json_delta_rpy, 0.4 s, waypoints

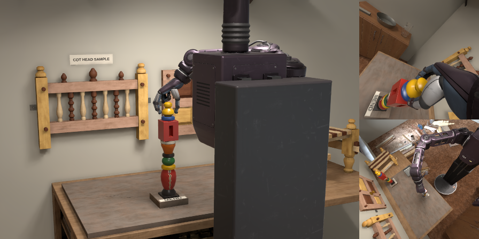R 599 -61 355, 0 -1 -100, 42 91 -1, 44, tips 12 10 105, 20 67 105, 6 67 106, -8 36 47, -18 35 43. Base. Camera -898 576 631, 89 -41 -19, -42 -91 0

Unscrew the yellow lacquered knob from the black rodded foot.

{"arm": {"position": {"x": -0.5, "y": 0.8, "z": 0.6}, "rotation": {"roll": 0.5, "pitch": 0.0, "yaw": -41.9}, "grip": 0.58, "thumb": {"thumb_x": 0.1, "thumb_y": -1.8, "thumb_z": 0.0}, "index": {"index_x": 0.1, "index_y": 1.5, "index_z": 0.0}, "middle": {"middle_x": 0.0, "middle_y": 1.6, "middle_z": 0.0}, "ring": {"ring_x": 0.0, "ring_y": -2.0, "ring_z": 4.1}, "little": {"little_x": 0.5, "little_y": -2.0, "little_z": 3.1}}, "base": {"forward": 0.1, "left": -0.4, "turn_left": 0.0}}
